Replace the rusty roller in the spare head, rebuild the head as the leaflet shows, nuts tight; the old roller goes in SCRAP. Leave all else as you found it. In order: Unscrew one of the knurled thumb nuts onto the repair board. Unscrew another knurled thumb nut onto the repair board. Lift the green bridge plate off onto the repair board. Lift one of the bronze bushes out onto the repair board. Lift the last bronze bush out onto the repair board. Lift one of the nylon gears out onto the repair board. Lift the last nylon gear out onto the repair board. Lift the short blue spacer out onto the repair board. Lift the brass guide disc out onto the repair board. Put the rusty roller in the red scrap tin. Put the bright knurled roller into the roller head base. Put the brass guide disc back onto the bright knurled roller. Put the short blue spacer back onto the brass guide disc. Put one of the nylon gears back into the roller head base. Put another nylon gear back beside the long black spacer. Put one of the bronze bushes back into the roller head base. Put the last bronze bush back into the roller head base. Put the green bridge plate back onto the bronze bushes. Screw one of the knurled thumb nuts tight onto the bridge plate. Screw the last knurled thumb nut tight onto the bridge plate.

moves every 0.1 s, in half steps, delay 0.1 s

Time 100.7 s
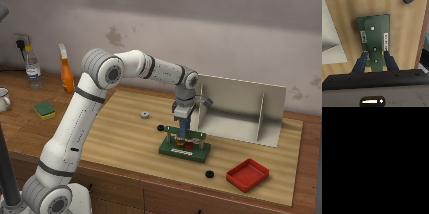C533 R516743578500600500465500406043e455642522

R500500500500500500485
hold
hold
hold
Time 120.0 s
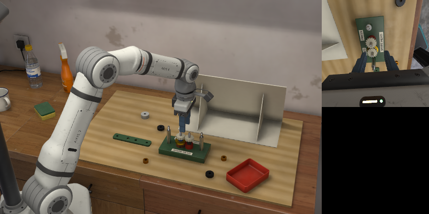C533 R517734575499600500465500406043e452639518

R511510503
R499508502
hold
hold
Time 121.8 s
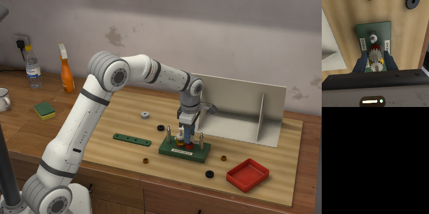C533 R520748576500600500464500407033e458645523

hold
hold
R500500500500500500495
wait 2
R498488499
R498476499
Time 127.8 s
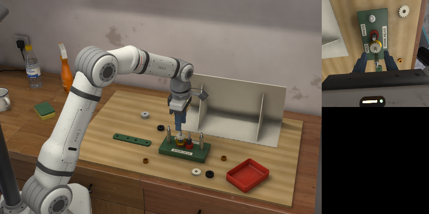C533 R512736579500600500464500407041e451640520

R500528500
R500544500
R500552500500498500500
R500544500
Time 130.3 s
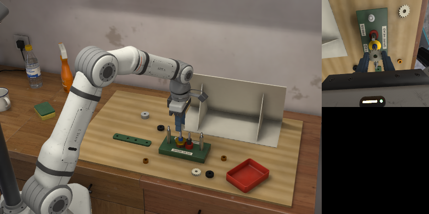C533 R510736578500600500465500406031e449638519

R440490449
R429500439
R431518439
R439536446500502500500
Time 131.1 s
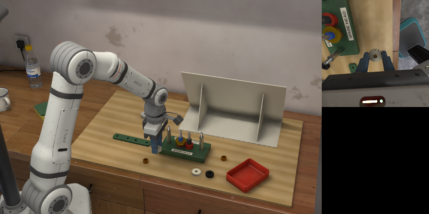C533 R489750560500600500464500407031e438630508

R500566500
R500546500
R500530500
R500520500
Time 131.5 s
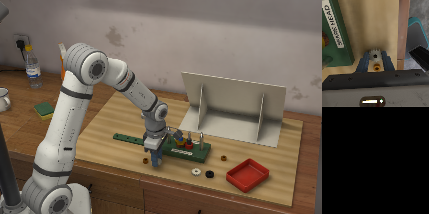C533 R489763560500600500464500407031e445635515

hold
R500502500
hold
hold
R500500500
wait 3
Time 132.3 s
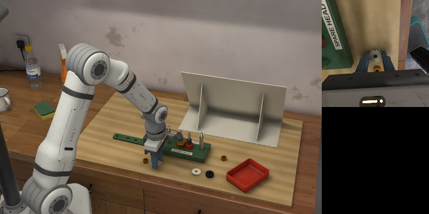C533 R489765560500600500464500407031e446636516

R500500500500500500510
hold
hold
hold
hold
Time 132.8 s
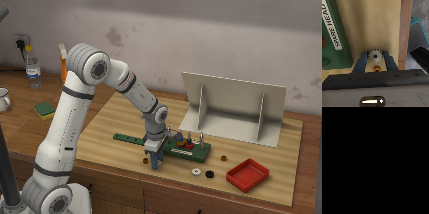C533 R489765560500600500464500407041e446636516

hold
R500486500
R500468500
R500440500
R502416501
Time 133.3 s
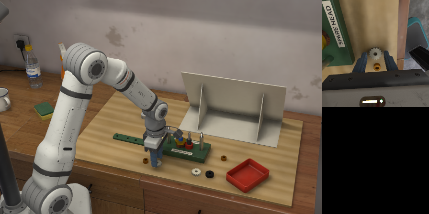C533 R489760560500600500464500407041e444635515

R508404507
R520404518
R538422534
R555444548500498500487
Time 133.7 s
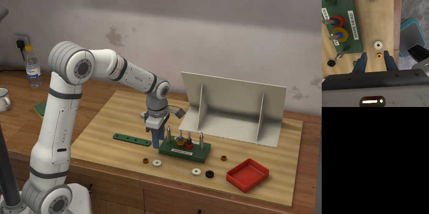C533 R492740563501600500464500407041e437630508

R566472558
R569492561
R563502554
R549506544
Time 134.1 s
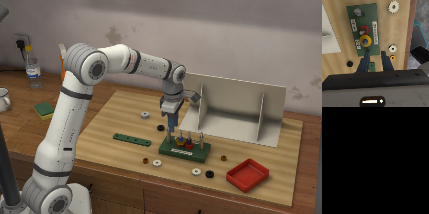C533 R507734575500600500465500406028e445635515

R528508525
R510512509
hold
hold
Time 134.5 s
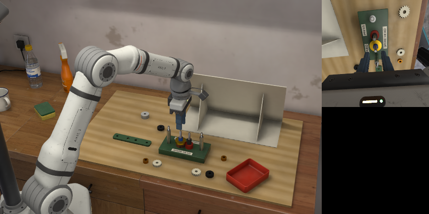C533 R512736579500600500465500406028e451640520

hold
R500510500
R500522500
R500540500
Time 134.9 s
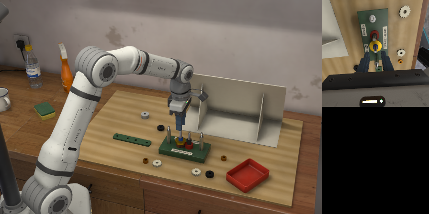C533 R512738579501600500465500406028e451640520

R498552499
R500552500
R500544500
R500530500
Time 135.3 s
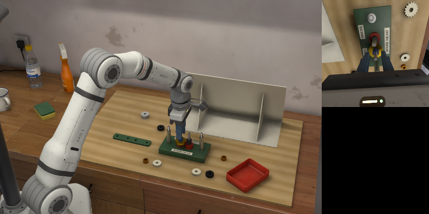C533 R512748579500600500465500406028e454642523

R500518500
R500508500500502500500
hold
hold
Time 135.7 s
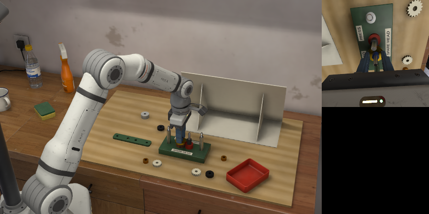C533 R512752579500600500464500407028e455644524

R500498500500500500485
hold
hold
hold
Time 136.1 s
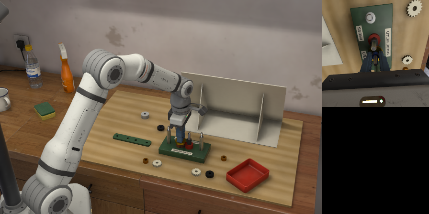C533 R512752579500600500464500407016e455644524

hold
R500500500500500500495
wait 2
R500486500
R500472500
R498462499
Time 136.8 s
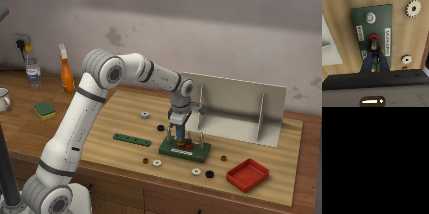C533 R512750579500600500464500407016e455644524

R498458499
R500456500
R501456498
R501460490
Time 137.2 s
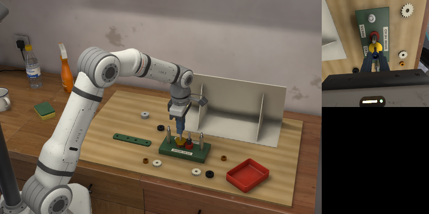C533 R512741579500600500464500407016e452641522

R502468473
R503480442
R506494416
R508508404
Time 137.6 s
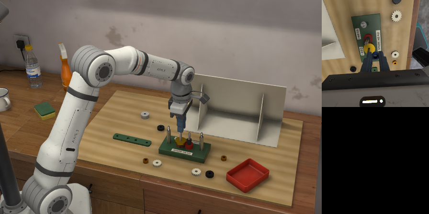C533 R512735571500600500464500407016e449637516

R507524406
R505550426
R504574451
R503590478
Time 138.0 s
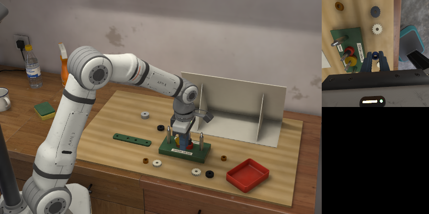C533 R514743552500600500464500407016e449634508

R500592494
R500576500
R500554500
R500534500
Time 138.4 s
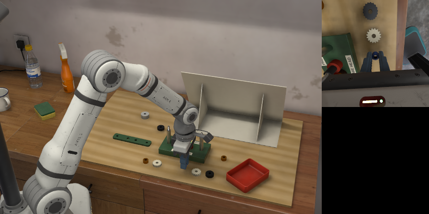C533 R514761551500600500464500407016e456639512

R498520499
R498510499
hold
hold
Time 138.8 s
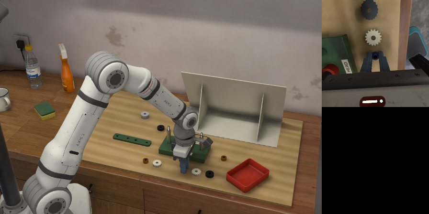C533 R514765551500600500464500407016e458641514

R500500500
hold
hold
hold
R500500500500500500510
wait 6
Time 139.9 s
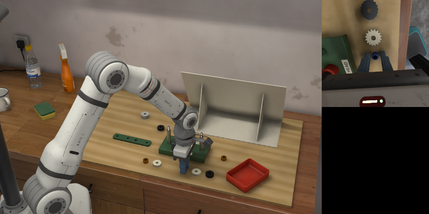C533 R514765551500600500464500407026e459641514

hold
R500486500
R500470500
R498442499
R499418502
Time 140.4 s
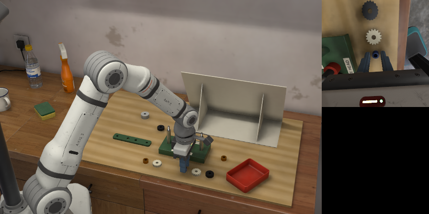C533 R514762551500600500464500407026e457640513

R498402512
R496402526
R496420547
R494444567501498502527
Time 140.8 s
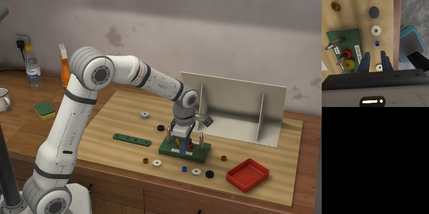C533 R514742553501600500464500407026e449634508

R494470584
R494490588500500500500
R495502580
R495506565
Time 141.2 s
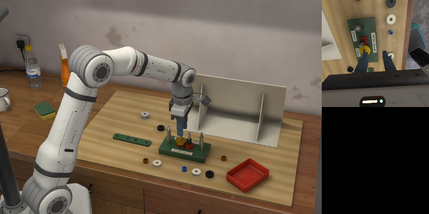C533 R513734570500600500465500406039e449636515

R497510537
R498512512
hold
hold
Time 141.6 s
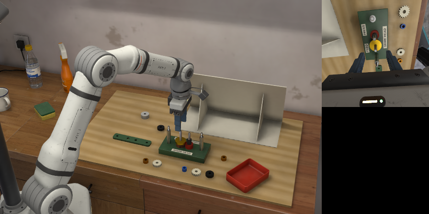C533 R512736579500600500465500406053e451640520

R500500500
hold
hold
R500510500
R500524500
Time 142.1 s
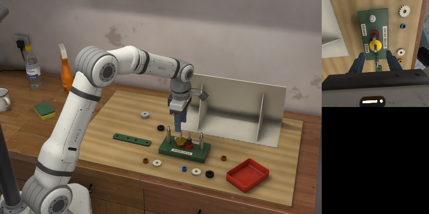C533 R512737579500600500465500406053e451640520

R500544500
R500560500
R500560500
R500550500
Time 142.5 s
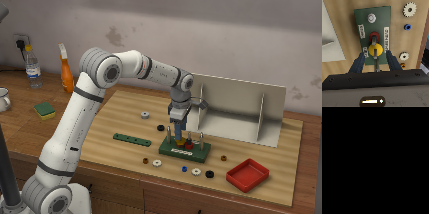C533 R512747579500600500465500406053e453642522

R499536498
R500520500
R500508500
hold
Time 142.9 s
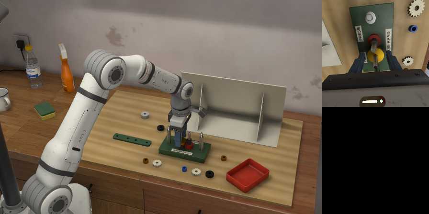C533 R512754579500600500465500406053e456644525

hold
R500500500500500500484
hold
hold
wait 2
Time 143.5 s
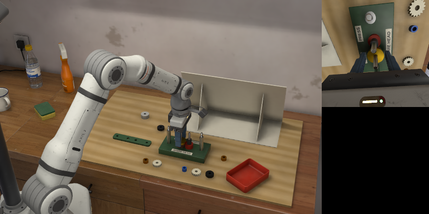C533 R512754579500600500465500406043e456645525

hold
hold
R500498500500500500495
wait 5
R500486500
R500472500
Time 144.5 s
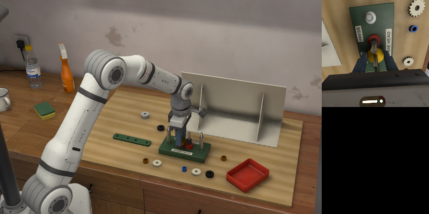C533 R512754579500600500465500406041e456645525

R500460500
R500456500
R498454499
R498454499
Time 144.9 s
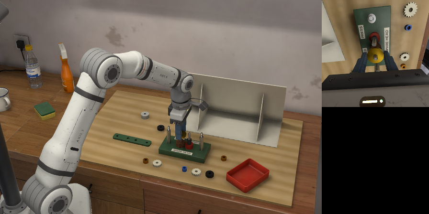C533 R512745579500600500465500406041e454642523

R499454496
R496460486
R485472460
R473486431
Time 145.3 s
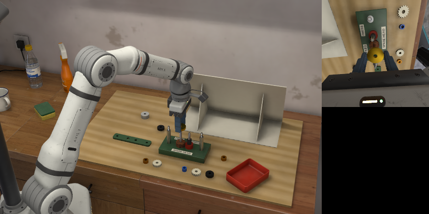C533 R511736577500600500465500406041e450639519

R464502412
R463518407
R471546424
R480572448
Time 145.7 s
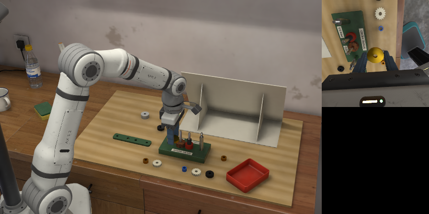C533 R504738559500600501465501406041e443632508

R491590474
R498594493
R500578500
R500558500
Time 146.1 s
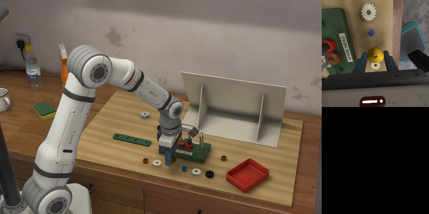C533 R502758554500600500465500406041e448634511

R498536499
R500522500
R500510500
hold
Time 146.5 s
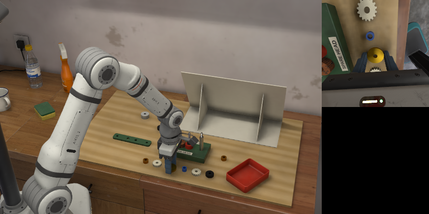C533 R502765554500600500465500406041e452638514

hold
R500500500
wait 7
R500500500500500500510
hold
hold
hold
hold
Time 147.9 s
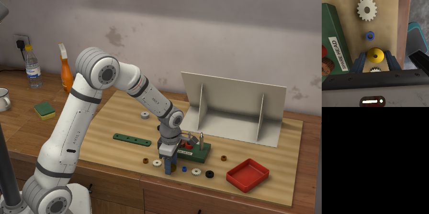C533 R502765554500600500465500406051e452638514

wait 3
R500488500
R500470500
R498442499
R499418502
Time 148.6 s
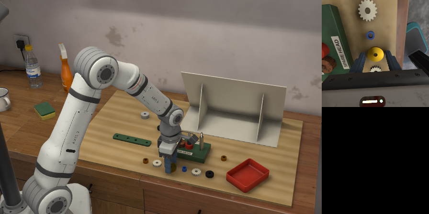C533 R502762554500600500465500406051e451637513

R503404509
R508402521
R515420540
R524440559500500500495
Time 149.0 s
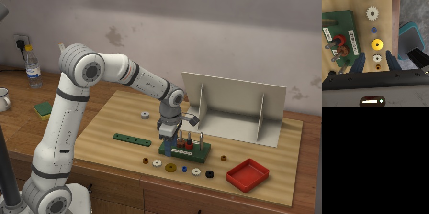C533 R503742556500600500465500406051e443631507

R530468574
R530490580
R528502573
R524506559
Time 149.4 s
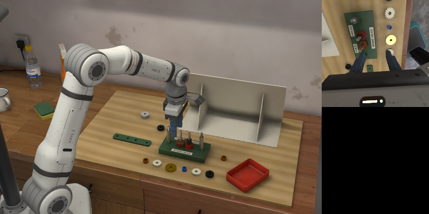C533 R509734571500600500465500406051e447635514

R512510535
R503512511
R500508500
hold
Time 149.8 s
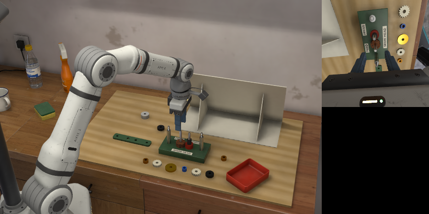C533 R512736579500600500465500406046e451639520

hold
hold
R500512500
R500528500
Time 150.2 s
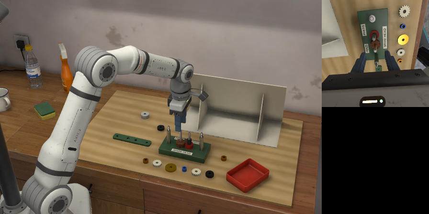C533 R512737579500600500465501406046e451639520

R500550500
R500566500
R500570500
R500562500
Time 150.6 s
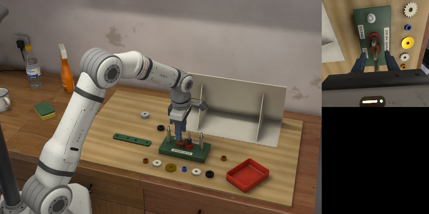C533 R512749579500600500465500406046e454642523

R500544500
R500524500
hold
R499502498
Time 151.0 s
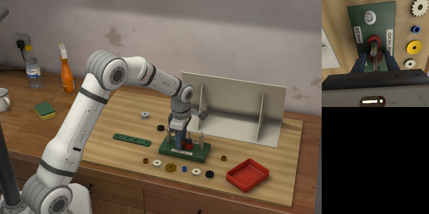C533 R512757579500600500465500406046e457646526

R498500499500502500485
hold
hold
hold
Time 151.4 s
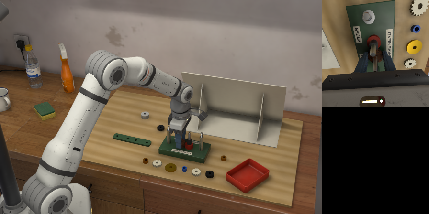C533 R512757579500600500464500407035e457646526

hold
R500498500500500500494
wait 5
R502498501
hold
hold
R502486501
R502472501
R500458500
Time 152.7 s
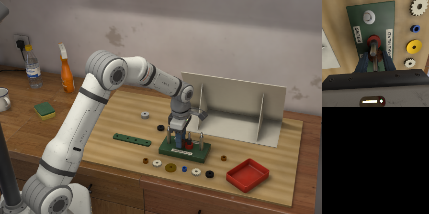C533 R512756579500600500464500407034e457646526

R500450500
R500448500
R500442500
R500442500
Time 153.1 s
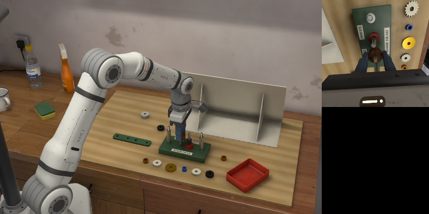C533 R512747579500600500464500407034e454643523

R500446500
R502450499
R508456494
R525472480
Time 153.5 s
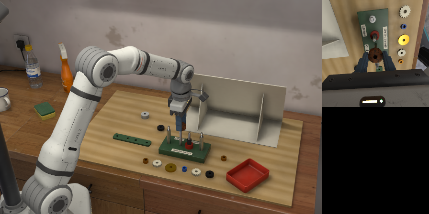C533 R512736579500600500464501407034e451640520

R548492466
R569500452
R582500443
R585500440
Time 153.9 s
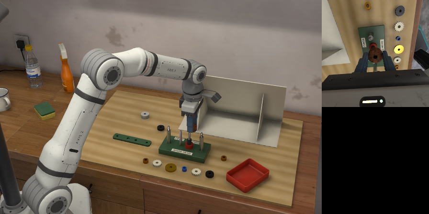C533 R524734571500600500464500407034e455640518

R585500440
R585498440
R583498439
R585500440
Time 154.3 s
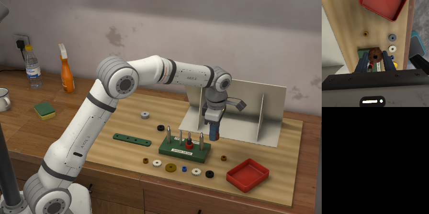C533 R543734558500600500464500407034e465645514

R585502440
R582514441
R574528447
R558550461
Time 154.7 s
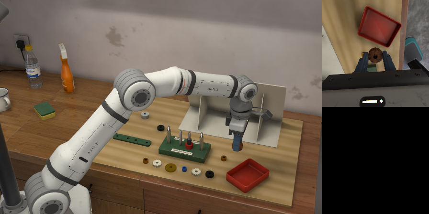C533 R561736545500600500464500407034e477653510

R537562474
R519554487
R506536495
R498518499
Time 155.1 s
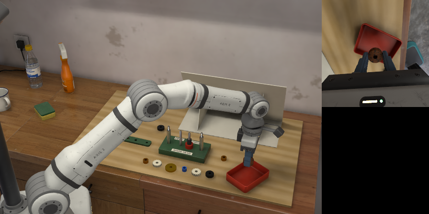C533 R568748540500600500464500407034e485661509

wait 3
R500498500
hold
R500500500
R499508498
